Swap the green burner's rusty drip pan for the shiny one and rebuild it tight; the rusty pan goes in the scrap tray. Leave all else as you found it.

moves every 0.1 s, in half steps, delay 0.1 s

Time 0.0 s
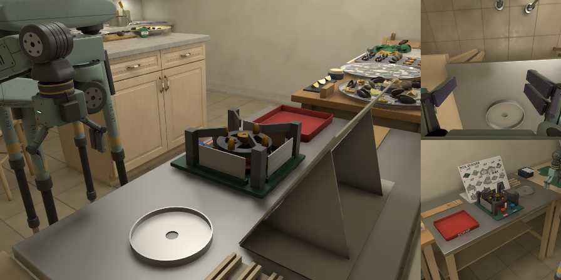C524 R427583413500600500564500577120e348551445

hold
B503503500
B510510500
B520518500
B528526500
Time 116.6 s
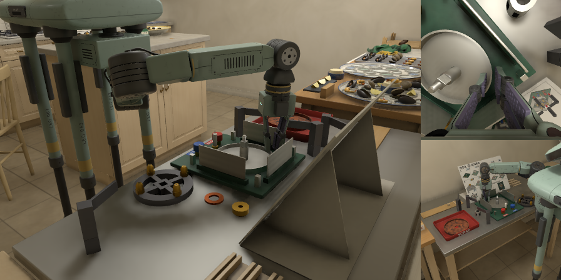C524 R544597463497600500599503515015e459543438

R504394518
R508412541e524468524
R515450575500500498500e542494518
R521484598500500498540e548500518
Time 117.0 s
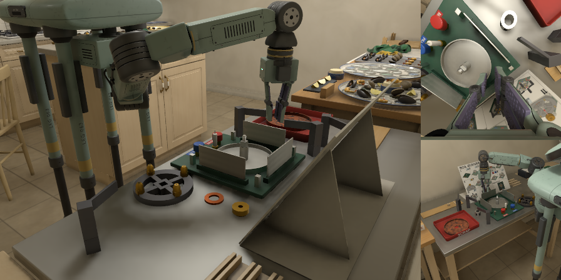C524 R544575468497600500599503515015e462534443

R525500612500500498500
R522512606500500498500e552502523
R516542585502500498500e551536507
R511572555502500498500e538548494
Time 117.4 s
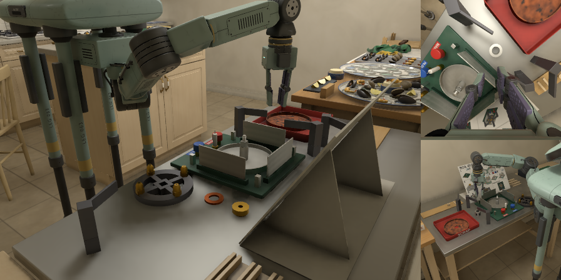C524 R549574490499600499599501515029e473534448

R507596528
R501596508
R500580500
R500550498
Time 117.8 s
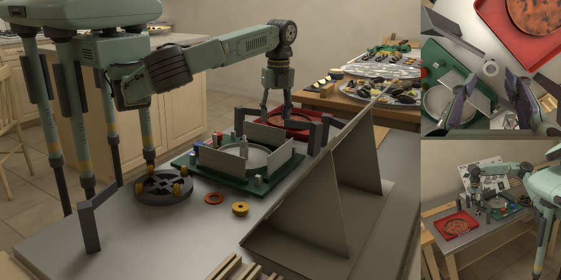C524 R551592497499600500599501515055e478544446

R500522500
hold
hold
R500518500
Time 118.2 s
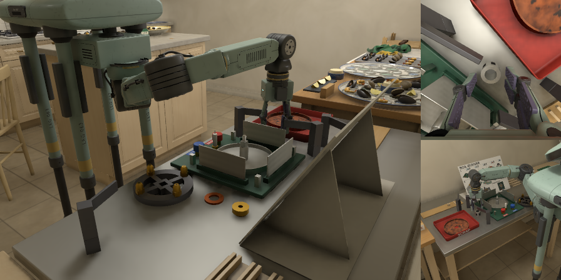C524 R551599497500600500599500515055e478547445

R500536498
R500538498
R500528500
R500516502
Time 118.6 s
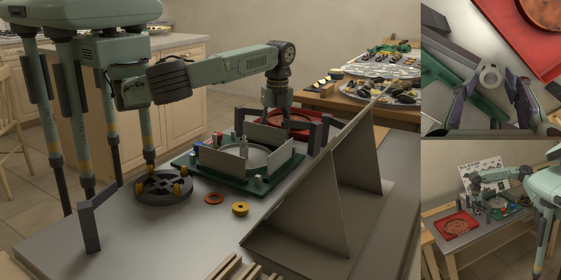C524 R551605497500600500599500515055e478549444

R500506500
hold
R500498500500500500476
R500500500
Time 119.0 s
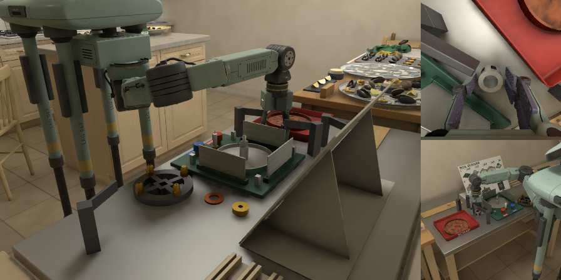C524 R551606497500600500599500515055e478550443

hold
hold
hold
hold
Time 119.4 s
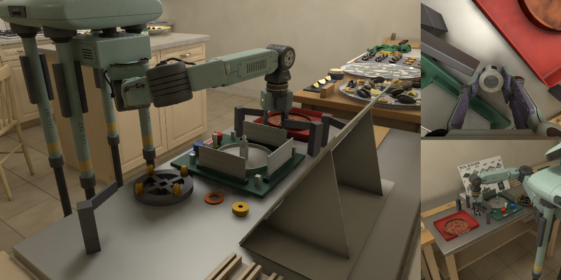C524 R551607497500600500599500515040e478550443

hold
hold
hold
hold
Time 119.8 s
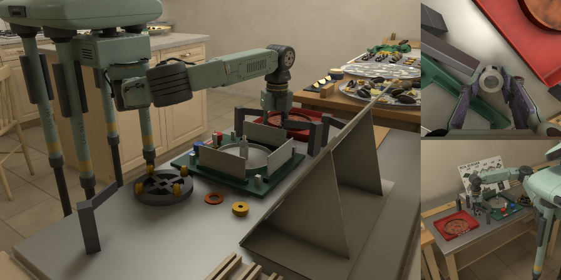C524 R551606497500600500599500515040e478550443

R500476500
R500450500
R500422500
R496406496
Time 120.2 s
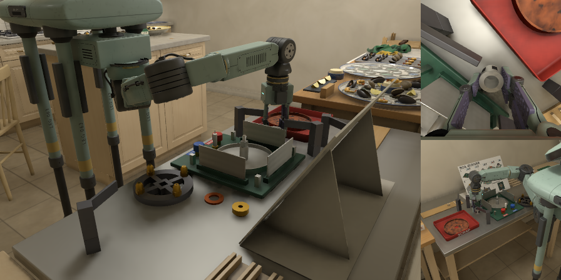C524 R551601497500600500599500515039e478548444

R484406479
R468422457
R452452432
R440480419
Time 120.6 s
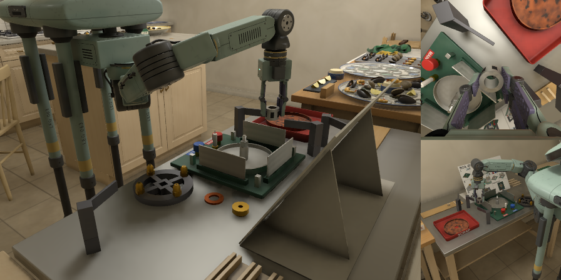C524 R546581491500600500599500515039e473540445

R436498414
R436500414
R436500414
R440502419
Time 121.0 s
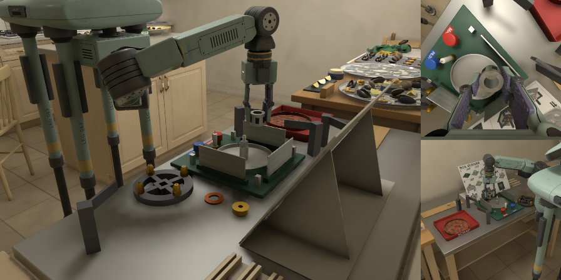C524 R532580472500600500599500515039e455543437

R456506442
R475510466
R491508487
R498504496
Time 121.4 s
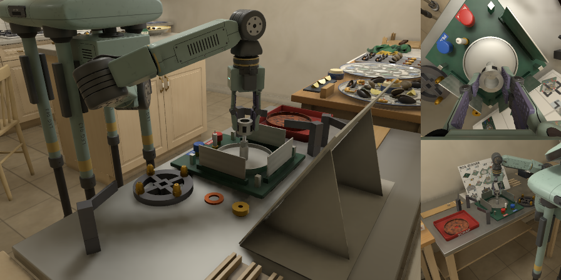C524 R524582461500600500599500515039e442547434

R500500500
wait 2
R500502500
R500506500
R500508500
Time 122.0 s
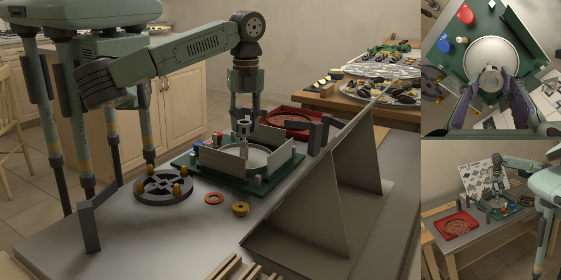C524 R524582461500600500599500515039e442547434

R500510500
R500510500
R500512500
R500510500
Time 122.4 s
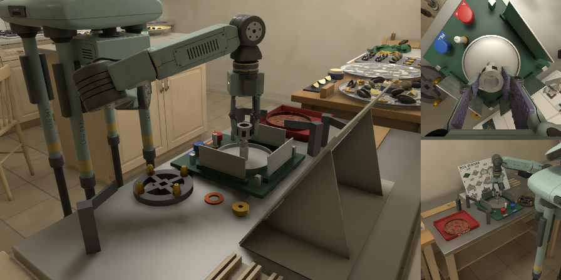C524 R524584461500600500599500515039e442548433

R500510500
R500510500
R500512500
R500512500
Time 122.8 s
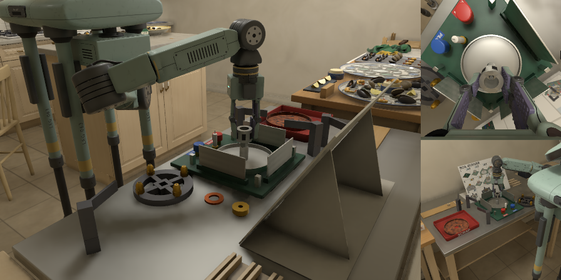C524 R524587461500600500599500515039e441550433

R500510500
R500510500
R500510500
R500510500
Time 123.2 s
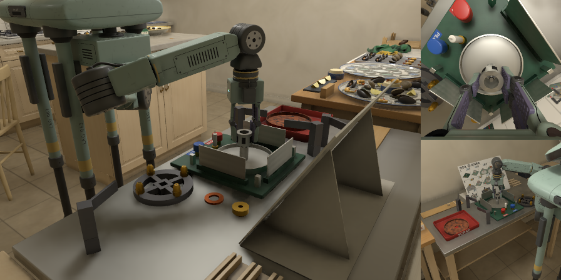C524 R524589461500600500599500515039e441551433

R500510500
R500512500e494492503
R500512500e492484505
R500510500e490482505
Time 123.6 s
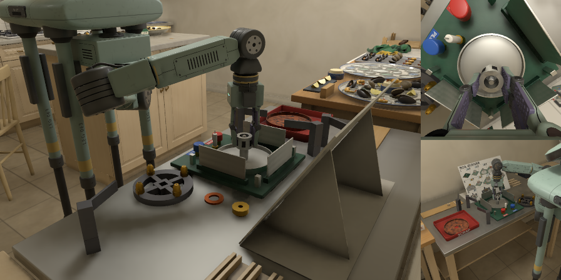C524 R524592461500600500599500515039e441551433

R500510500e492484505
R500510500e494490503
R500510500e496502498
R500510500
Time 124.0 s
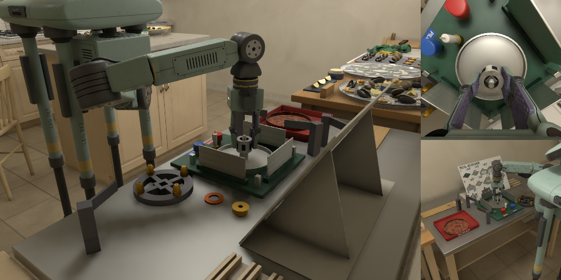C524 R524594461500600500599500515039e439548433

R500512500
R500510500
R500510500
R500510500
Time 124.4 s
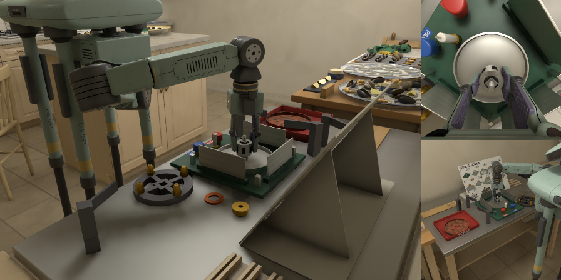C524 R524597461500600500599500515039e439549433

R500512500
R500512500
R500510500
R500510500
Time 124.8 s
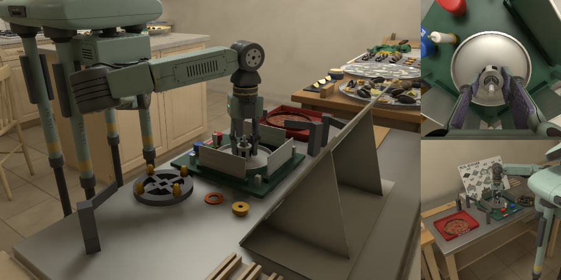C524 R524599461500600500599500515039e439550433

R500510500
hold
hold
R500502500500500500513
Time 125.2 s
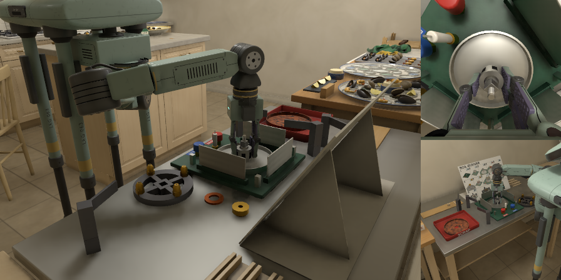C524 R524600461500600500599500515039e439551432

hold
R500502500
hold
R500496500
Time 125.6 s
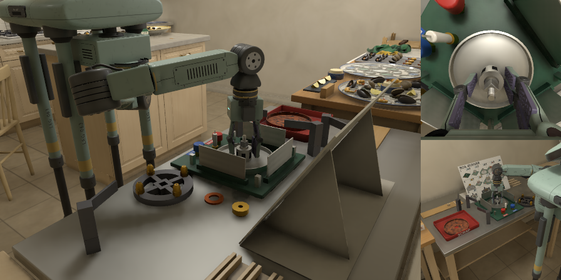C524 R524601461500600500599500515053e439551432

R500478500
R500456500
R498430496500502500500
R493416487500506500500
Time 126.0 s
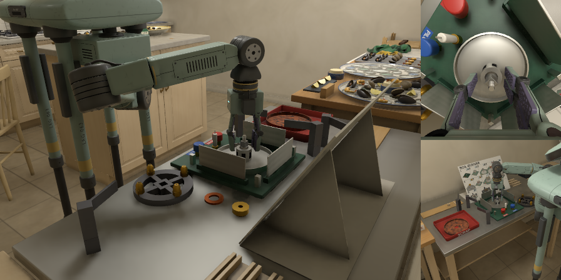C524 R524594461500600500599500515053e439549433

R478436458500516500500
R465468429500526500506
R455490410500534500500
R453500408500534500500
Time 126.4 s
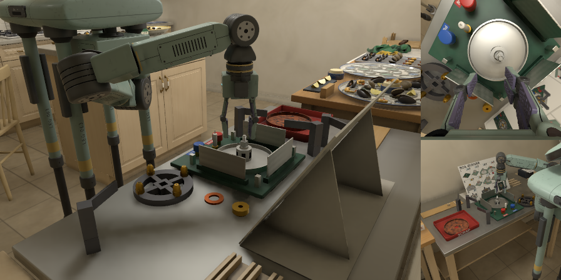C524 R518583450500600500600500501056e433544435

R453504408500534500500
R453508406500534500500
R456522412500532502500
R461540421498530502500
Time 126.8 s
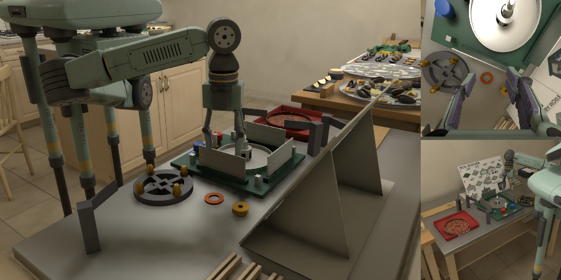C524 R508584430500600501597500475059e422546435

R475564450498518500500
R488580475498508500500
R497574490
R500552498
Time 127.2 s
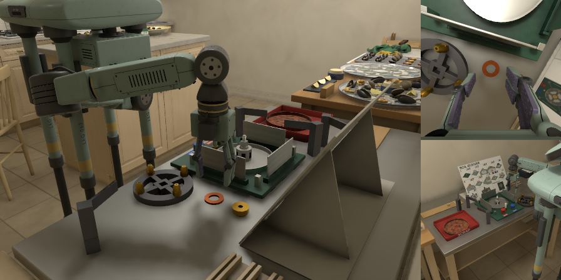C524 R503598420500600500593500464059e416553434

R500526502
hold
hold
hold
R500514500
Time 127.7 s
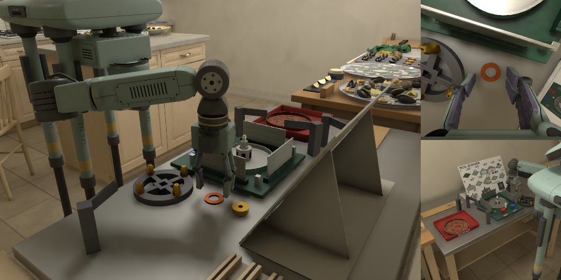C524 R503603420500600500593500464059e415556434

R500530500
R500532500
R500524500
R500512500
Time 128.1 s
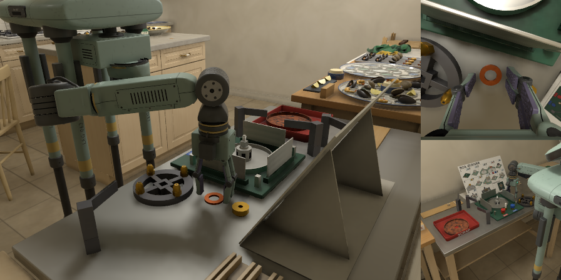C524 R503608420500600500593500464059e415558433

hold
hold
R500500500500502500479
hold
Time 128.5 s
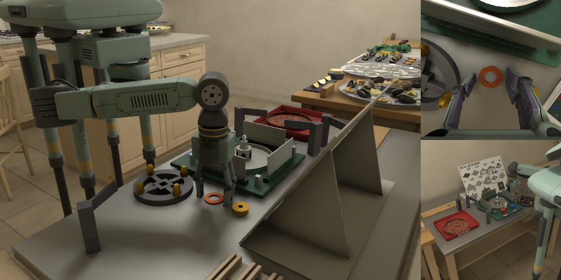C524 R503609420500600500593500464059e415559433

hold
hold
hold
hold
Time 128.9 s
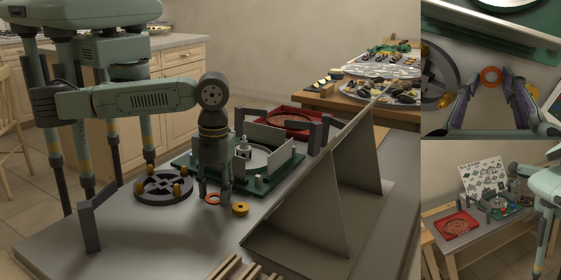C524 R503609420500600500593500463044e415559433

hold
R500500500500500500492
hold
hold
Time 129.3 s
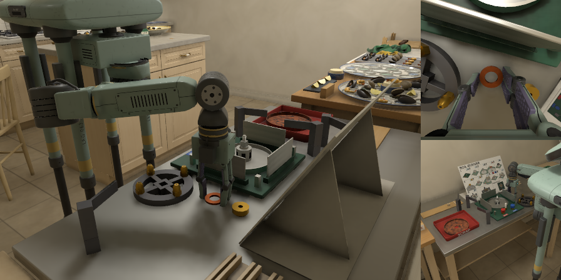C524 R503609420500600500593500463043e415559433

hold
hold
R500478500
R500450500
R500420500
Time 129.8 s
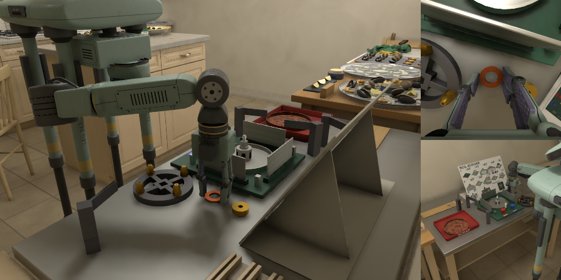C524 R503608420500600500593500463043e415558433

R502404504500498500500
R512406525500490500500
R525422550500480500500
R537452575500472500500
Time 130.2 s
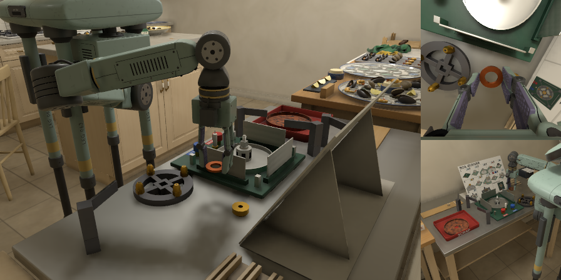C524 R505587424500600500595500468043e417549435

R545484590500468500500
R549498598500464500500e548488498
R549500598502464500500e554488499
R547500596502466500500
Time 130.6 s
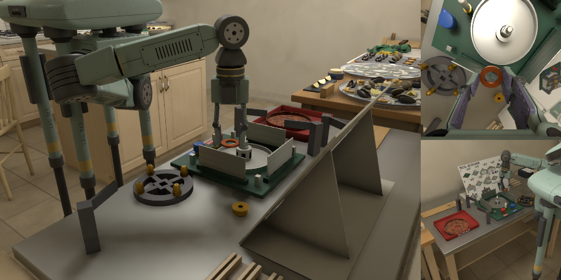C524 R515583443500600499600500492043e426545435

R544502588500468500500
R532506567500474500500
R520510540502484500500
R508508517
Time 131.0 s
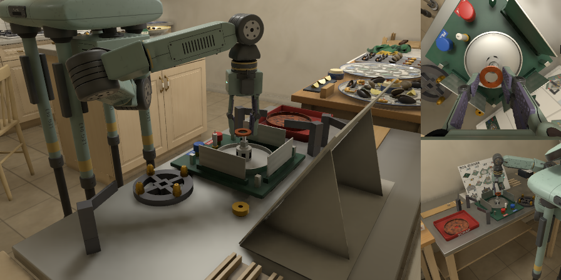C524 R523584460500600499599500514043e438543435

R502504504
hold
hold
hold
hold
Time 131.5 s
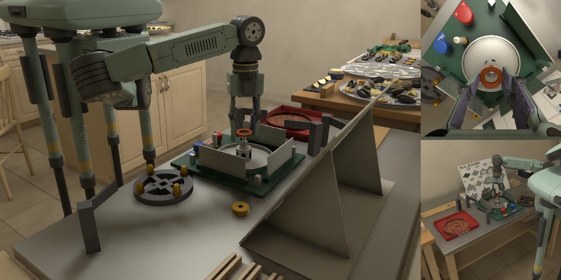C524 R524584461500600500599500515043e440544435

R500502500
R500504500
R500508500
R500510500
R500512500
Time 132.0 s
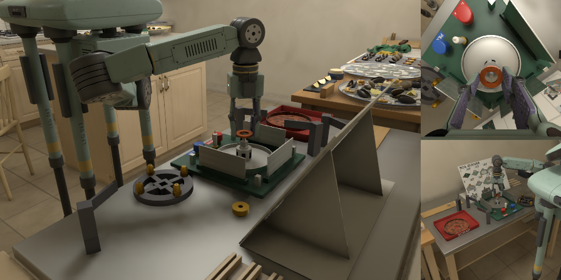C524 R524586461500600500599500515043e440544435

R500512500
R500512500
R500510500
R500510500
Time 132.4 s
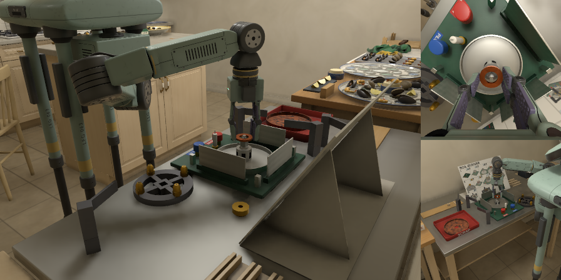C524 R524588461500600500599500515043e439545434

R500510500
R500512500
R500512500
R500512500
